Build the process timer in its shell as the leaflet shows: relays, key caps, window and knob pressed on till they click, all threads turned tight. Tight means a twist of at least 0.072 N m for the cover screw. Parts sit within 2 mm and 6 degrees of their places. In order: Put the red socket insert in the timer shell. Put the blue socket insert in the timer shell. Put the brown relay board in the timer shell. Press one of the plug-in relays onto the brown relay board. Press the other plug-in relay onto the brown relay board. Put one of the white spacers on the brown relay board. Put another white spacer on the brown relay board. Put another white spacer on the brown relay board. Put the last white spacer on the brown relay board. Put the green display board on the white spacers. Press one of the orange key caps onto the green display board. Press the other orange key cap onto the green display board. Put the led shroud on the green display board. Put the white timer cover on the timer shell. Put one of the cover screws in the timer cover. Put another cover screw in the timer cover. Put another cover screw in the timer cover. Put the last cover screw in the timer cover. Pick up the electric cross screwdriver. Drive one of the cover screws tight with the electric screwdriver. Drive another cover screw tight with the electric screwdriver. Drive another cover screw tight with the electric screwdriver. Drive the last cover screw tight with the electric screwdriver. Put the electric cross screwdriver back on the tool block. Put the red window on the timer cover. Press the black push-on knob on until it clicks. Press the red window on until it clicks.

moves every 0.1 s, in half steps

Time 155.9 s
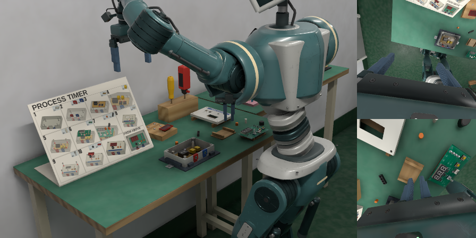C522 R549688698500600500599500490016e616622719 L465597591499600501570500571110e486557519

R572498599499516498500
R572498599502516499500
R566506589500514500500
R555518575500512500500
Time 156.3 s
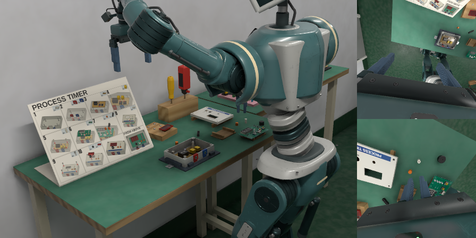C522 R564689718500600499598500479016e635615718 L465597591499600501570500571110e486557519

R535526549500510500500
R516528523
R505520504502502499500
R500508500
